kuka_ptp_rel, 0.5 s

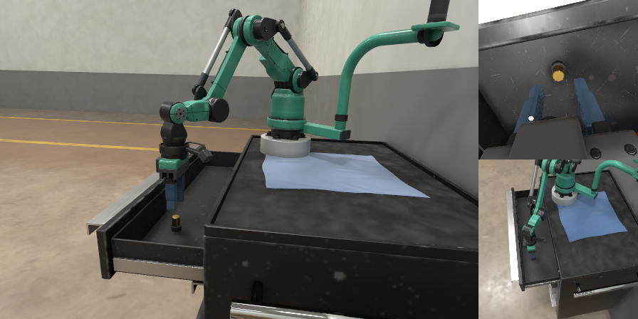R joints -9 59 147 0 90 54, 377 61 69, 1 0 -100, -71 -71 0, 34. Camera 611 577 316, -59 -76 -27, -80 60 3

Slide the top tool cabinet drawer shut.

PTP_REL {A1 0.00, A2 -1.56, A3 -1.01, A4 0.00, A5 0.00, A6 0.00}
GRIP(37.5)
